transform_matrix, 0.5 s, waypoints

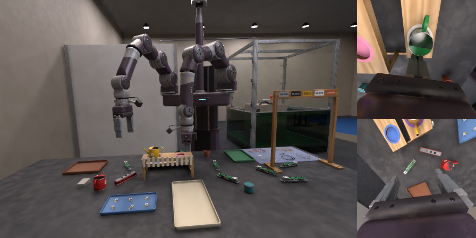R 514 -203 196, -1 1 -100, 98 20 -1, 94. L 355 46 58, 0 3 -100, -96 -27 -1, 5. Base. Camera 1123 322 352, -91 -38 -13, -38 92 -3
right matrix: -0.195 0.981 -0.009 0.514 0.981 0.196 0.010 -0.203 0.012 -0.007 -1.000 0.196; gripper: 0.094
left matrix: 0.266 -0.964 -0.002 0.355 -0.963 -0.266 0.034 0.046 -0.033 -0.007 -0.999 0.058; gripper: 0.005
base: 0.000 0.000 0.000

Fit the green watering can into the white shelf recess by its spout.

right matrix: -0.196 0.981 -0.009 0.514 0.981 0.196 0.009 -0.203 0.011 -0.007 -1.000 0.196
left matrix: 0.266 -0.964 -0.001 0.355 -0.963 -0.266 0.033 0.046 -0.032 -0.008 -0.999 0.056; gripper: 0.000
